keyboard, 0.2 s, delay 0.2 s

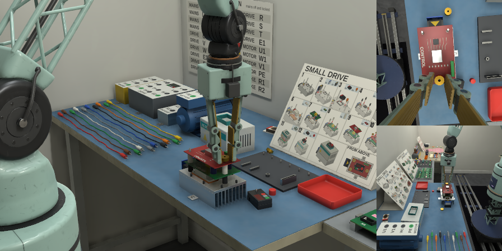R 81 592 1416, 0 100 0, 93 0 36, 29. Base. Camera 734, -1 34 94, 100 3 0

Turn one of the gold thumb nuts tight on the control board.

> q17
